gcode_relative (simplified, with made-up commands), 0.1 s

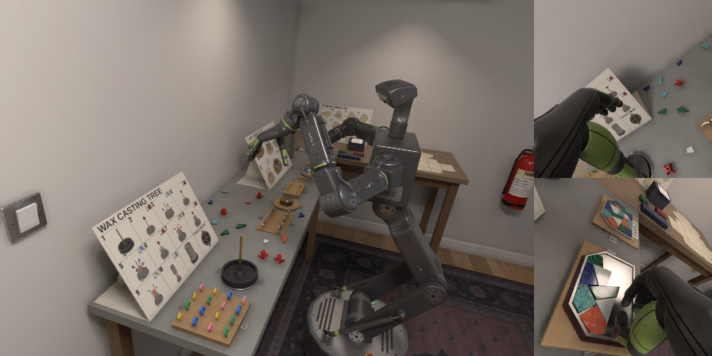R 380 -366 27, 0 -5 -100, -24 -97 5, 0, tips 18 36 106, 19 58 107, 7 43 75, -10 40 66, -21 39 60. L 427 390 360, 1 0 -100, -100 -1 -1, 96, tips 15 12 123, 21 -106 124, 4 -106 125, -13 -107 122, -28 -104 102. Base. Camera 125 1364 736, 27 -88 -40, -94 -33 7

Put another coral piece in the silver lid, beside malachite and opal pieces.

T1 G91 G1 X0.9 Y1.7 Z3.5 A0.0 B0.0 C0.7 S3.3
T1 M100 (thumb) 0.1 -4.6 0.7
T1 M100 (index) -0.5 5.0 0.0
